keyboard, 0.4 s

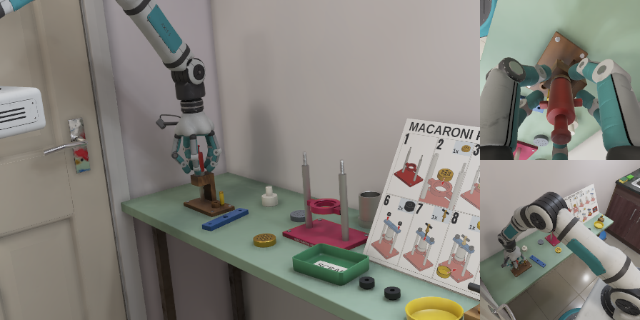R -148 430 1628, 0 100 0, 96 0 27, 44, tips 0 -30 147, 29 -10 147, 18 25 147, -17 24 147, -29 -9 146. Camera 542, -2 25 97, 100 9 0

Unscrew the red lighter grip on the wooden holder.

> e46
